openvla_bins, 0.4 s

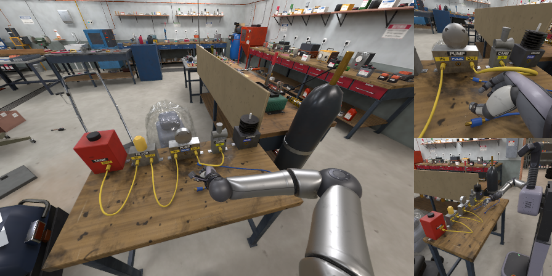R -35 164 603, -60 42 68, 40 -57 71, 15, tips 13 21 104, 13 59 106, 5 37 63, -8 34 56. Base. Camera 613, 0 -77 -64

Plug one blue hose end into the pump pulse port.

131 133 131 130 110 117 48 128 128 128 128 128 128 128 128 128 128 128 128 128 128 128
